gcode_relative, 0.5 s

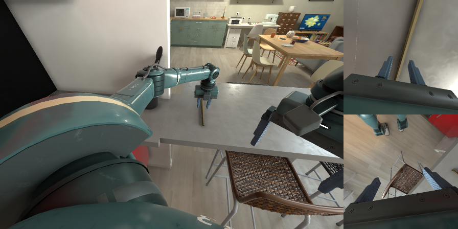R 348 54 1174, 0 0 -100, 0 100 0, 110. L 589 459 957, 8 10 -99, 74 -67 -1, 40. Camera 80 68 1412, 46 61 -64, 80 -60 0

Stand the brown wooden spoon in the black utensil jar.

T2 G91 G1 X9.9 Y0.0 Z-19.7 A1.2 B-1.1 C-2.3 S39.7
